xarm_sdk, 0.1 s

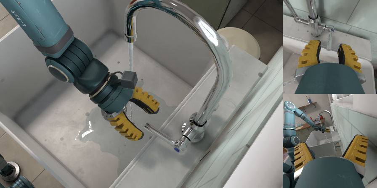R 460 -89 657, 2 100 -7, 99 -3 -11, 87. L 393 523 390, 83 14 -54, 16 -99 0, 45. Camera 509 352 975, -25 33 -91, 77 64 3
right.set_servo_cartesian([459.8, -88.7, 657.1, -122.7, -82.6, 31.4])
right.set_gripper_position(848)
left.set_servo_cartesian([393.2, 523.0, 390.2, -179.9, -57.0, 9.3])
left.set_gripper_position(443)

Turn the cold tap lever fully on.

right.set_servo_cartesian([459.7, -88.9, 657.2, -122.7, -82.6, 31.4])
left.set_servo_cartesian([367.0, 511.2, 424.2, -180.0, -57.1, 9.2])
left.set_gripper_position(429)
